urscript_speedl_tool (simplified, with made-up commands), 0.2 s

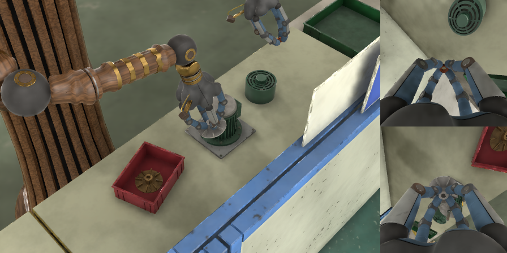R 29 1146 1032, 27 96 -4, -41 15 90, 19, tips 0 -19 178, 19 0 177, 1 19 178, -19 0 178. L 271 1115 1379, 48 80 -35, -70 60 40, 16, tips 0 17 178, 16 0 178, -1 -18 179, -19 0 178. Camera 1356, -2 75 66, 100 3 0

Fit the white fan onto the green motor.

right: speedl(in_tool([-0.087, 0.076, -0.034, -0.14, 0.15, -0.67]), a=5)
right: rq_move(249)
right: set_thumb([0.000, 0.000, 0.000])
right: set_index([0.000, 0.000, 0.000])
right: set_middle([0.000, 0.000, 0.000])
right: set_ring([0.000, 0.000, 0.000])
left: speedl(in_tool([0.000, 0.000, 0.000, 0.00, 0.00, 0.00]), a=5)
left: rq_move(253)
left: set_thumb([0.000, 0.000, 0.000])
left: set_index([0.000, 0.000, 0.000])
left: set_middle([0.000, 0.000, 0.000])
left: set_ring([0.000, 0.000, 0.000])
